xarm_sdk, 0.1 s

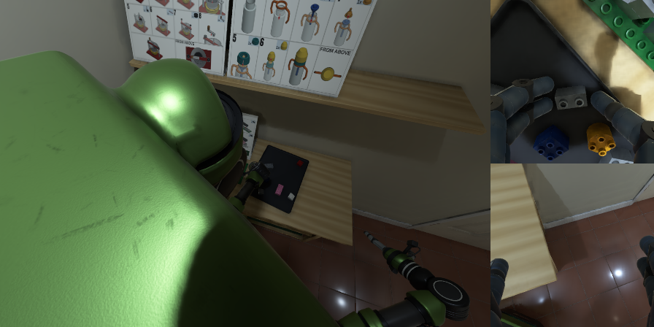R 597 -201 1054, 62 19 -76, 43 -89 13, 126, tips 0 -75 146, 12 74 147, -12 74 147. L 345 402 881, 0 0 -100, 28 96 0, 37, tips 0 28 145, 12 -26 146, -12 -27 146. Base. Head 58 59. Camera 68 58 1805, 27 44 -86, 85 -53 0
right.set_servo_cartesian([597.5, -200.8, 1054.3, 170.6, -39.5, 31.5])
right.set_gripper_position(850)
right.move_thumb(0.0, -74.9, 145.6)
right.move_index(11.5, 73.7, 146.7)
right.move_middle(-11.5, 73.7, 146.7)
left.set_servo_cartesian([344.9, 402.0, 880.6, -179.9, -0.1, 163.5])
left.set_gripper_position(250)
left.move_thumb(0.0, 27.6, 145.4)
left.move_index(11.5, -26.5, 146.4)
left.move_middle(-11.5, -26.8, 146.4)
base.move(0.0, 0.0, 0.0)
head.move(58.3, 59.2)

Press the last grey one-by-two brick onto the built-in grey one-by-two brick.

right.set_servo_cartesian([597.2, -200.8, 1054.4, 170.7, -39.5, 31.5])
right.move_index(11.5, 73.6, 146.8)
left.set_servo_cartesian([344.5, 401.6, 876.6, -179.9, 0.0, 163.6])
left.set_gripper_position(195)
left.move_thumb(0.0, 22.9, 145.3)
left.move_index(11.5, -21.5, 146.4)
left.move_middle(-11.5, -21.3, 146.4)
base.move(0.1, 0.0, 0.0)
